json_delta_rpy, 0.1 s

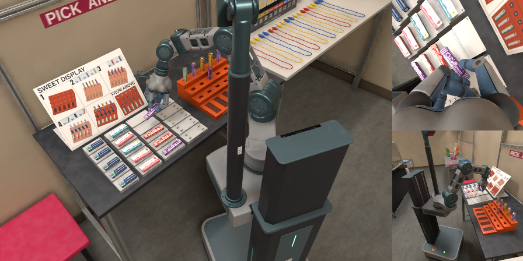R 457 318 967, -11 34 -93, 58 -74 -34, 0, tips 0 23 127, 18 0 160, 0 -18 94, -17 0 160. Base. Camera -615 425 1875, 68 -18 -71, -31 -95 -6

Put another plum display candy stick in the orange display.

{"arm": {"position": {"x": 5.4, "y": -9.9, "z": 3.6}, "rotation": {"roll": -1.2, "pitch": -2.7, "yaw": 3.2}}}
